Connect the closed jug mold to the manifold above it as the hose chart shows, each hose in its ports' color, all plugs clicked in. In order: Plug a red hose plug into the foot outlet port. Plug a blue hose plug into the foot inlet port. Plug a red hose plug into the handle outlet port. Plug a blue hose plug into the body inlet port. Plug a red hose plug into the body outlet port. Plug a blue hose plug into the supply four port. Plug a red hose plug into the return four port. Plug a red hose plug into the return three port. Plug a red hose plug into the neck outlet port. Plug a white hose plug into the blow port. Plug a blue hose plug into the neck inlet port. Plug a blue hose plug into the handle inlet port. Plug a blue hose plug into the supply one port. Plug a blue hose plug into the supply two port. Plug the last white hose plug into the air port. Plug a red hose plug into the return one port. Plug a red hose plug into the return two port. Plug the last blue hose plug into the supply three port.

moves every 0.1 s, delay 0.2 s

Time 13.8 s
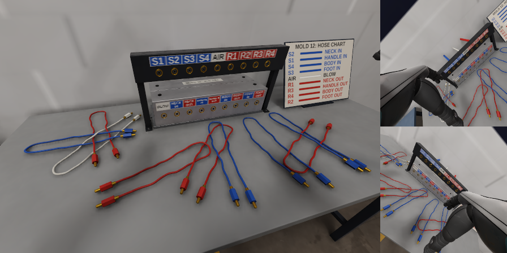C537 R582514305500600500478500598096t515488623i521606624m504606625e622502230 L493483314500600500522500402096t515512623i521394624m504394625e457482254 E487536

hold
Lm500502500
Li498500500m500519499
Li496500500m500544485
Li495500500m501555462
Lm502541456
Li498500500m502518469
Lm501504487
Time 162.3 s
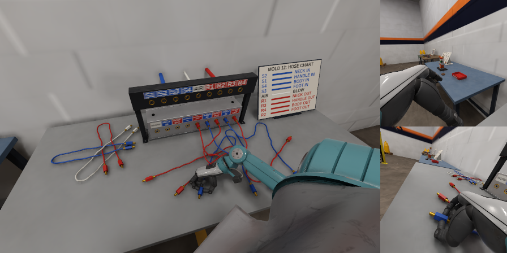C542 R511658326478588458406492533004t518532605i518560607m507544571e583604284 L352596218471570565596525515072t515512623i516394624m506456574e432585133 E458542

Rm500500497
Ri505477485m500500497
Rt503522486m500500497
hold
R500500499m500500497
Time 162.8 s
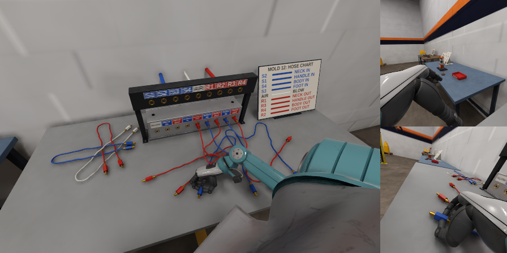C542 R511658327478588458406492533003t518533606i518560608m507544567e583604284 L352596218471570565596525515072t515512623i516394624m506456574e432585133 E458542

R500497499
R500491500
R499482500t503521487i505479485m500501499
R499472500t502517490i504482488m500501498
R500463500t501513493i503485491m500501498
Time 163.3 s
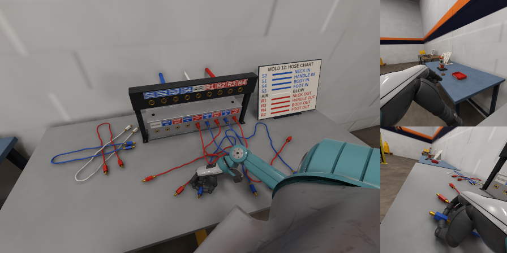C542 R511655326478588458406492533003t518534606i518560608m507544564e585603284 L352596217471570565596525515072t515512623i516394624m506456574e432585133 E458542

R500455500t501512493i503486491m500501498
R500449500t501514492i503484490m500501500e510490509
R500446500t502517490i503482488e509490511
R500445500t502519488i504480486m500500501e508489515
R499445500t502521486i505478484e506488518
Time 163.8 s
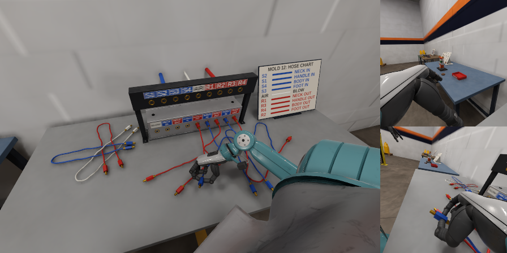C542 R511629326478588458406493533004t518534606i518560608m507546562e591598287 L352596217471570565596525515072t515512623i516394624m506456574e432585133 E458542

R499445500t502522486i505477483
R500445500
R500445500499500500500
R499450501498501500500
R499457503497503500500
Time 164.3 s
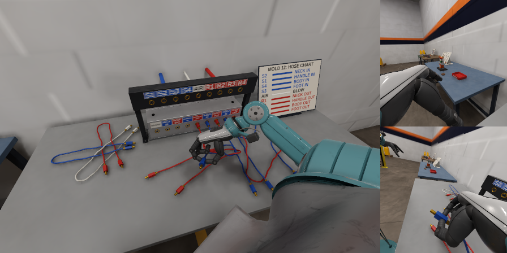C542 R511600327478588458406493534004t518534606i519559608m507545562e594590299 L352596217471570565596525515072t515512623i516394624m506456574e432585133 E458542

R500466506496506500500
R500475508495509499500
R499486510493512499500
R499495513491514498500
R499500514490516498500
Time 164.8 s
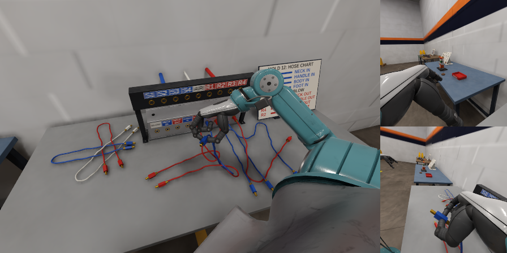C542 R510583330473585454411497546004t518534606i519559608m507545562e594583308 L352596217471570565596525515072t515512623i516394624m506456574e432585133 E458542

R499501514491516498500
R499502514491517498500
R499502514490517498500
R499502514490517498500
R499502514491516498500
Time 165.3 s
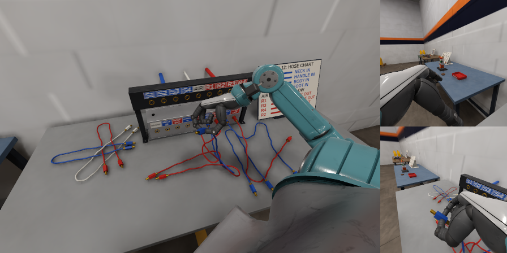C542 R509584337462577449429511570004t518534606i519559608m507545562e595582308 L352596217471570565596525515072t515512623i516394624m506456574e432585133 E458542

R500502514491516498500
R500502513490517497500
R499502513490517497500
R499502514491517498500t501518489i504480486
R499502514491516498500t500514492i503483489m500500498
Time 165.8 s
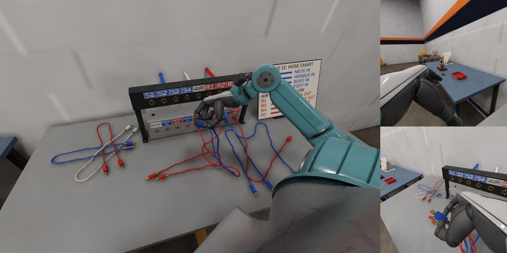C542 R509584344450570449452527583004t518534606i519559608m507545562e595580310 L352596217471570565596525515072t515512623i516394624m506456574e432585133 E458542

R499502513491516498500t500510494i502487491
R499502513490517498500t500509495i502488492m500500499
R500502512490517498500m500500501
R500502513490517497500
R499502513491516497500
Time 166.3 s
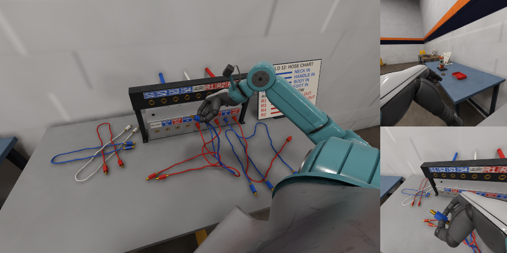C542 R508585352436562455482545587004t518533606i518559608m507545561e595577312 L352596217471570565596525515072t515512623i516394624m506456574e432585133 E458542

R499502513491516498500
R499502512490517498500
R499501512490517498500
R499501513490517498500
R499501513490517498500
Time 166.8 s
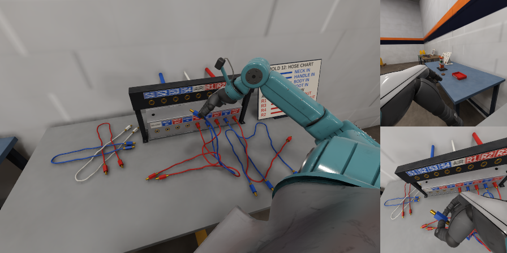C542 R507586358427558464508559580004t518533606i518559608m507545562e595572317 L352596217471570565596525515072t515512623i516394624m506456574e432585133 E458542

R499501512491516498500
R499501512491516497500
R499502512490517497500
R499501513490517498500t500512494i503486491m500500501
R498501512490516498500t501514492i504484489
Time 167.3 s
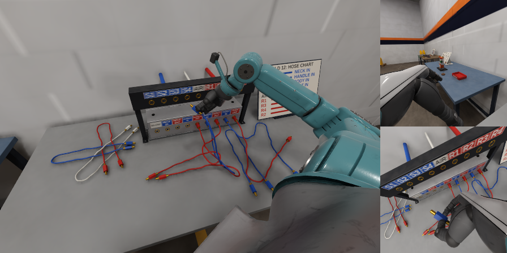C542 R506587366420556477533572562004t518533606i518559608m507545562e593565322 L352596217471570565596525515072t515512623i516394624m506456574e432585133 E458542

R498501512490516498500t501517490i504482487
R498501512490517498500t501519489i504480485
R498502514491516498500t502521487i505478483
R498504515491515498500t502522486i505477482
R496509518492513498500
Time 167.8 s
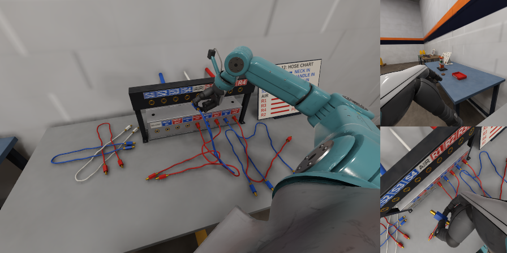C542 R505588374417556494551580532004t518533606i519559608m507546563e588562328 L352596217471570565596525515072t515512623i516394624m506456574e432585133 E458542

R495513521494510498500
R494516523497507499500
R493519524498504500500
R494519522
R495516518
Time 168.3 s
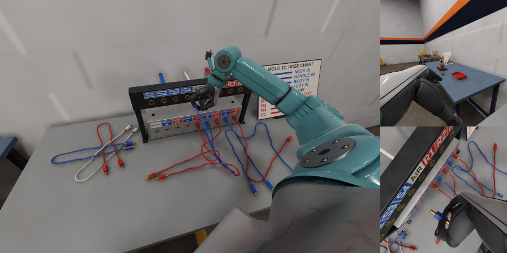C542 R503594384418557501557581515004t518534606i519560608m507546563e577568332 L352596217471570565596525515072t515512623i516394624m506456574e432585133 E458542

R497511513
R498507507
R499503503
hold
hold
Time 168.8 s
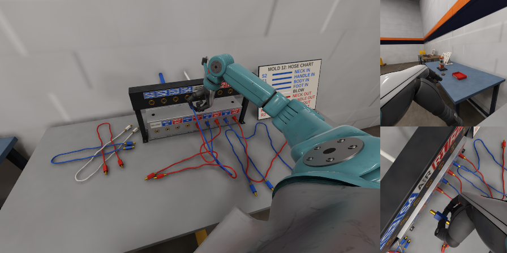C542 R501600391418557501557581515004t518534606i519560608m507546563e572571334 L352596217471570565596525515072t515512623i516394624m506456574e432585133 E458542

hold
R499499504
R498499508
R496499513
R496499516
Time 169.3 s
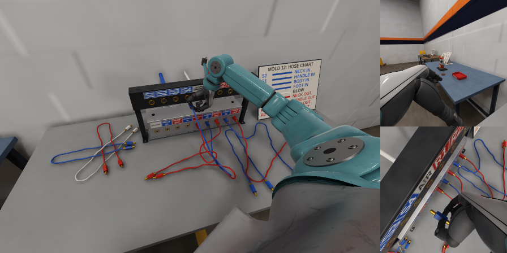C542 R500600393418557502557581515004t518534606i519560608m507546563e571571334 L352596217471570565596525515072t515512623i516394624m506456574e432585133 E458542

R496500515
R497500511
R498500507
R499499504
hold
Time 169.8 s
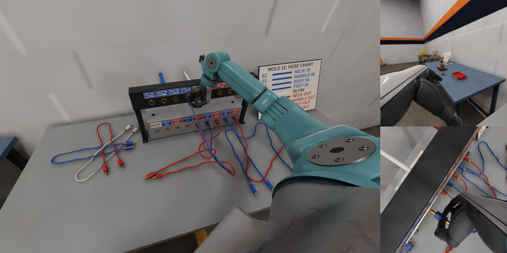C542 R499600399418557501557581515004t518534606i519560608m507546563e564570337 L352596217471570565596525515072t515512623i516394624m506456574e432585133 E458542

hold
hold
hold
R500500501
R500500502
R499499503
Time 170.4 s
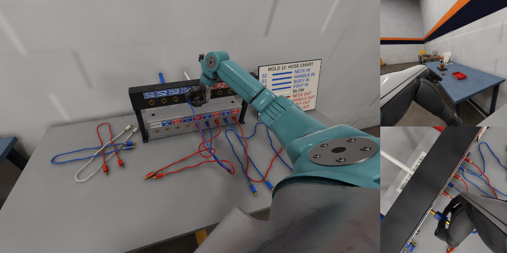C542 R499600400418557502557581515004t518534606i519560608m507546563e564570337 L352596217471570565596525515072t515512623i516394624m506456574e432585133 E458542

R499499503
R500499503
R500500503
R499501503
hold
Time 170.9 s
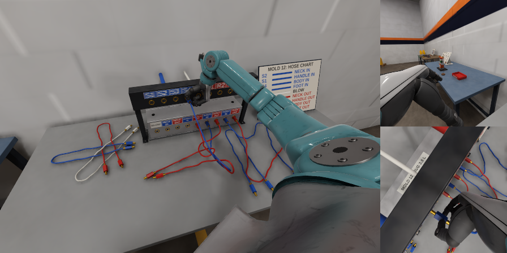C542 R498600401418557501557581515004t518534606i518560608m507546563e563569338 L352596218471570565596525515072t515512623i516394624m506456574e432585133 E458542

R500499502
hold
hold
hold
R499499504
R498499506
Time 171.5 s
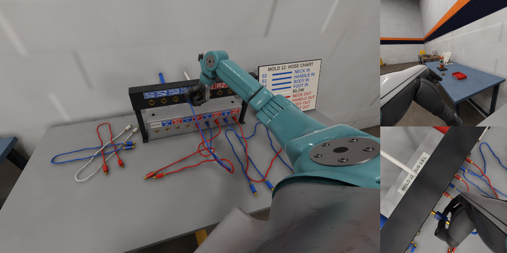C542 R498600402418557501557581514004t518534606i518560608m507546563e562569338 L352596218471570565596525515072t515512623i516394624m506456574e432585133 E458542

R498499508
R498498508
R498498506500501500500
hold
hold
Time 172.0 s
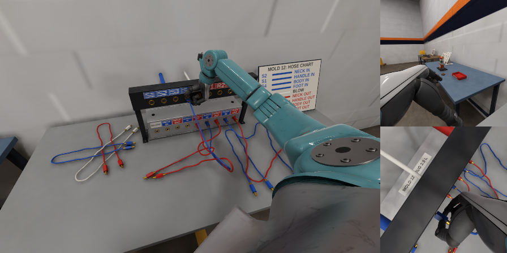C542 R498600403418558501557581514004t517534606i518560608m507546563e560569339 L352596218471570565596525515072t515512623i516394624m506456574e432585133 E458542

R498498506500500503500
R498498507499500504500
R497497508501500499500t503521488i506476481
R496497509502500493500
R496497510501500499500t505522486i506477483
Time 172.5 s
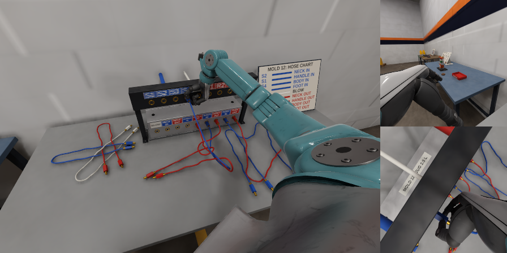C542 R497600404418557501556582513003t516534606i518560609m507546563e559568340 L352596218471570565596525515072t515512623i516394624m506456574e432585133 E458542

R496497510499501508500
R496497508501501503500
R496496507505503494500
R496496507506505496500
R497497506506507503500
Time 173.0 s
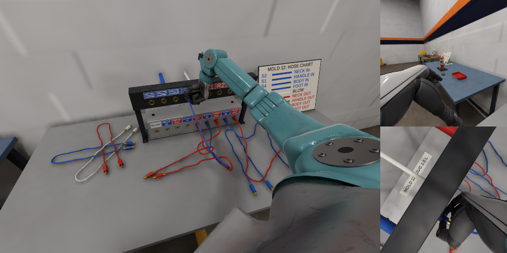C542 R497600406418558502558581512003t515535606i518560609m507546563e557568340 L352596218471570565596526515072t515512623i516394624m506456574e432585133 E458542

R498498505507509506500
R498498504507509504500
R497497504505505502500
R498497505
R498497505
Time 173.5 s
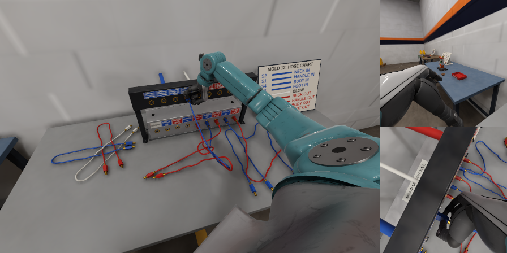C542 R497600406419555519558580513003t515535605i518561609m507546563e563571337 L352596218471570565596525515072t515512623i516394624m506456574e432585133 E458542

R498497505501501501500
hold
hold
hold
R498499503501500500500t504515493i504483489
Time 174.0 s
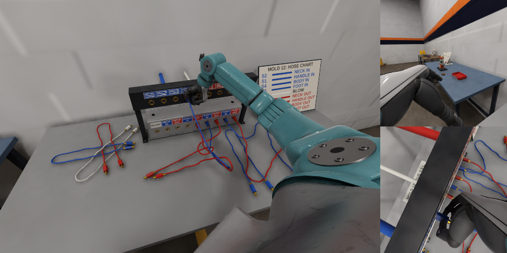C542 R497600406419555520558581512003t515535605i518561609m507546563e563571337 L352596218471570565596525515072t515512623i516394624m506456574e432585133 E458542

R499500501500500500500t501504498i501495498
R499501500t500499500i500501500
Rt500498500
Rt500498500i500502500
R499500498t500497500i500502500
R501498492t500493500i499507499m500499503
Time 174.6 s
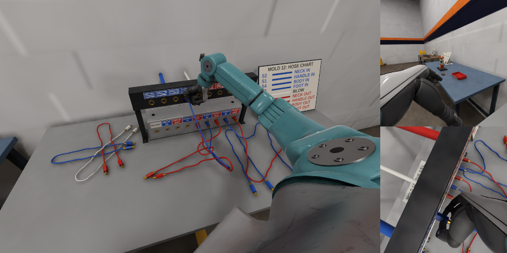C542 R497600405419555520558581512006t515533605i518562609m507546563e563571337 L352596218471570565596525515072t515512623i516394624m506456574e432585133 E458542

R504496485t501491502i499509499m500499506
R506490475t501495501i499507498
R509485468i500502499m500500506
R510479464t501500500i500498500m500500505e529488493
R510477464m500499505
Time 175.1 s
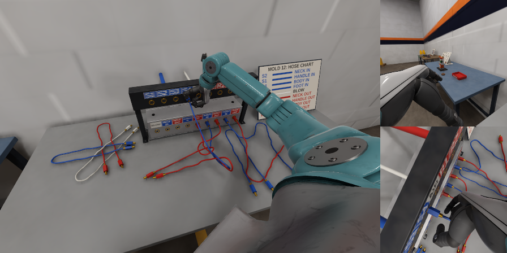C542 R499596395419555520558581512018t516525606i517572607m507544569e572571334 L352596217471570565596525515072t515512623i516394624m506456574e432585133 E458542

R508481471
R505488481
R502494491
hold
hold
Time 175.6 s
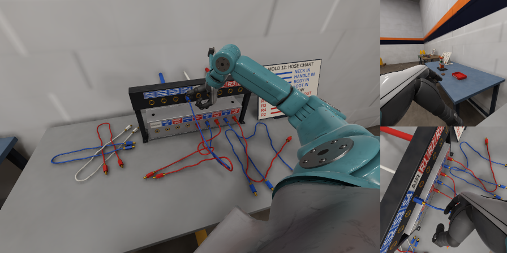C542 R503588383419555520558581512017t517525607i517569608m507543574e582566331 L352596217471570565596525515072t515512623i516394624m506456574e432585133 E458542

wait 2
R498503501501498499500
R495508502504496497500
R492514502508494495500e497500501
R489520502512491493500e498499501
R486524501515487491500e498501501
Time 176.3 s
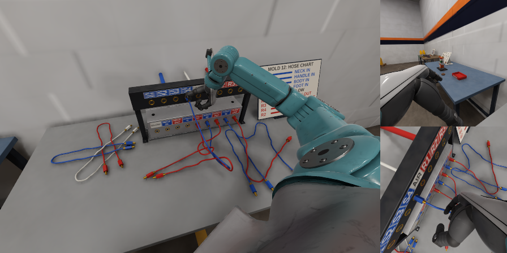C542 R501591383420557519560577520016t517525607i517569608m507543574e581566331 L352596217471570565596525515072t515512623i516394624m506456574e432585133 E458542

R483528499517483489500e495503502
R480530496519479488500e495503502
R478532491521476488500e495504501
R477534485521473488500e495503501
R475534478521469487500e496503501
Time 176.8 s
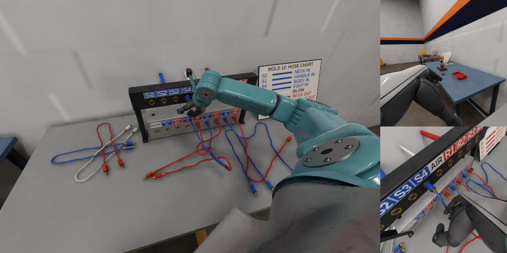C542 R490608381429569512557547567017t517525607i517569608m507543574e578568332 L352596217471570565596525515072t515512623i516394624m506456574e432585133 E458542

R475534472521467487500e495502502
R477534466519466489500e496503501
R480532462517466490500e497503500
R485529460515467491500i500499499e497502500
R489525460513470492500e498500501
